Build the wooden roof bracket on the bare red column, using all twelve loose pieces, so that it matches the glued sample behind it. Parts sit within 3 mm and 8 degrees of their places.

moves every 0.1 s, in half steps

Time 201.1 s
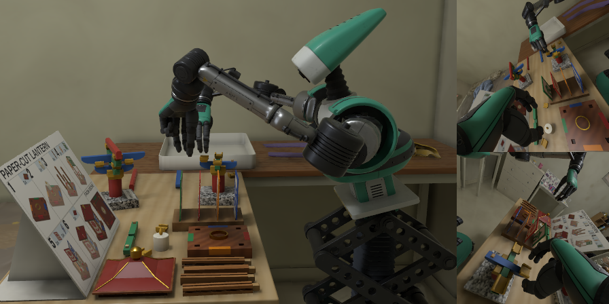C513 R479578635501600495489496401040t515519624i524574625m507574625r490540565l478539559e530548724 L470560538500600501535501406034t515478624i524429625m506428625r490460566l478461559e547551496

R539434557502520500500 L438570547498538502500i500498500
R548438568502524500500l501500501e568480547 L446572551498536502500r500500501
R552442572502526498500 L454576554500534502500
R554444574500528498500 L462580555500534502500
R554448574502530498500 L471586557500532502500
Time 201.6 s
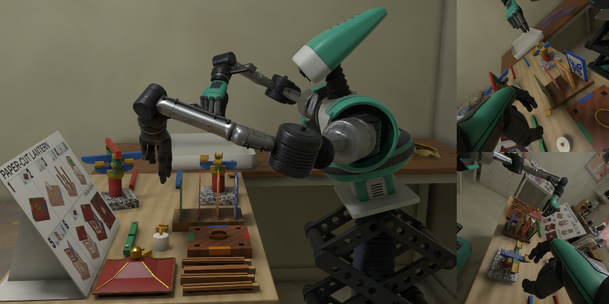C513 R491562652500600496467496406040t515519624i524574625m507574625r490540566l479539560e548545736 L456581551500600501502501400037t515479624i524427625m507427625r490460566l479461559e530555507

R552450576502532498500 L481586558500530502500
R554452576502534498500 L489588555500528502500e472526530
R557452578502534500500 L498580544500524500500
R557454578502532500500 L503570532500518500500
R557456578502532498500 L503554518500512502500
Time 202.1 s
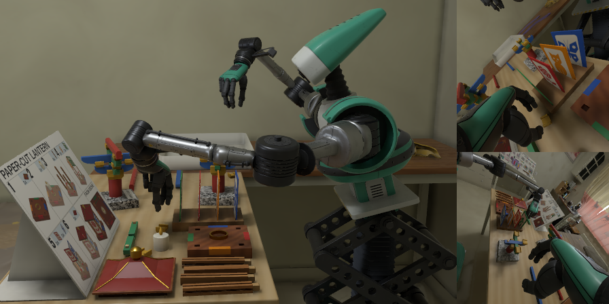C513 R503551671499600497443497418040t515519624i524574625m507574625r490540566l479539560e567549744 L453601563500600501480501402037t515479624i524427625m507427625r490460566l479461559e523562515

R557458580502532498500 L503538508500506502500
R559458579502532498500 L500520502
R559460579502530498500
R557466582504528498500 L500500500500500500500
R557472582504526498500
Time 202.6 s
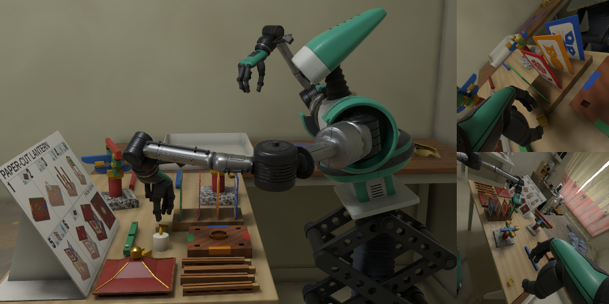C513 R518540692499600498422498438040t515519624i524574625m507574625r490540566l479539560e582554745 L453608565499600501476501403037t515479624i524427625m507427625r490460566l479461559e522565515

R552480574502520498500
R545492562502516498500e524522500
R532506542502510498500
R516516521502506498500
R505512508
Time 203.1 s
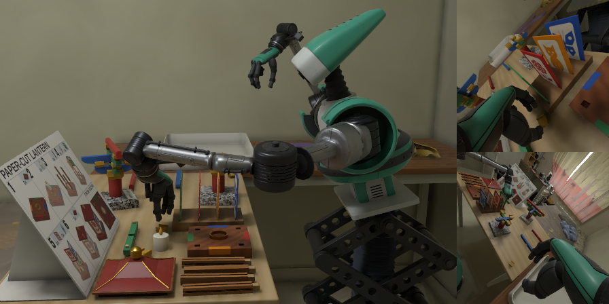C513 R529539708500600500413499451040t515519624i524574625m507574625r490540566l479539560e589560745 L453608565499600501476500403037t515479624i524427625m507427625r490460566l479461559e522565515

hold
R500500500500500500500
hold
hold
L498506496
L495514492
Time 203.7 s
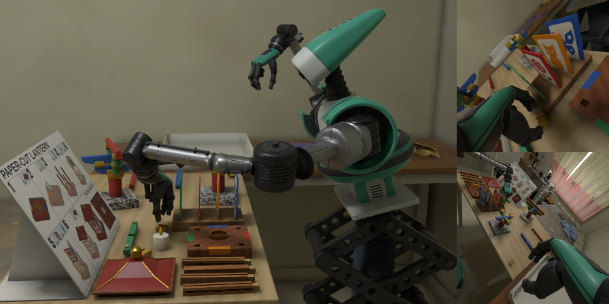C513 R529539709500600500413500451040t515519624i524574625m507574625r490540566l479539560e590560745 L453609565499600501476501403037t515479624i524427625m507427625r490460566l479461559e522565515

L495518492500500498500
L496518494
L498518496
L500516498
L500510496
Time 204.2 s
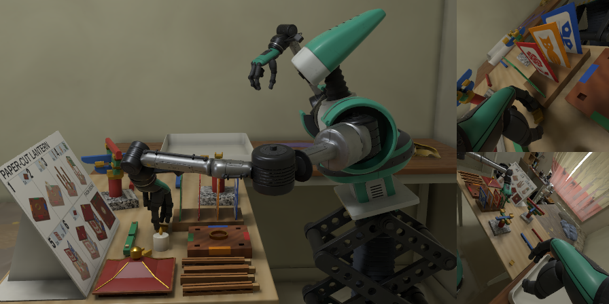C513 R529539708500600500413500451040t515519624i524574625m507574625r490540566l479539560e590560745 L452614564500600501476501403037t515479624i524427625m507427625r490460566l479461559e522567516

L497504490
L497500486
L497498484e500492500
L497498484
L497498484
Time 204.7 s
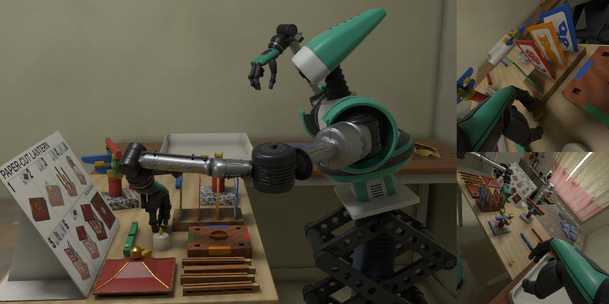C513 R529539708500600500413500451040t515519624i524574625m507574625r490540566l479539560e590560745 L451614560500600501476501403037t515479624i524427625m507427625r490460566l479461559e522566516

L497502484
L495502484
R500500500 L495502486m499501500
L497502486
L500496494
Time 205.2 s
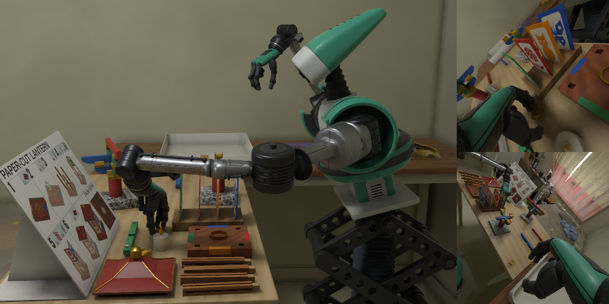C513 R529539709500600500413500451040t515519624i524574625m507574625r490540566l479539560e590560745 L450614556500600501476501403037t515479624i524427625m506427625r490460566l479461559e521566517

L502494504
L503490510
L503492510
L502494506
hold
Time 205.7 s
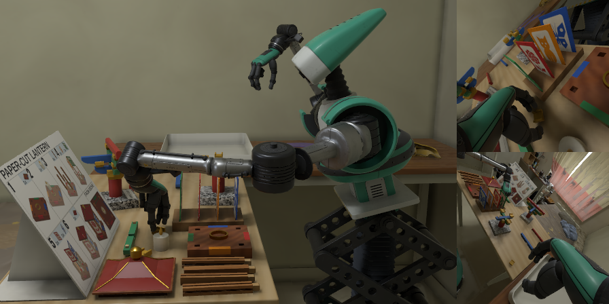C513 R529539709500600500413500451040t515519624i524574625m507574625r490540566l479539560e590560745 L451612558500600501476501403037t515479624i524427625m506428625r490460566l479461559e522566516

L500498500
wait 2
L500498500500504500500
L500498502500508500500
L498498502500512500500
L498498504500518500500
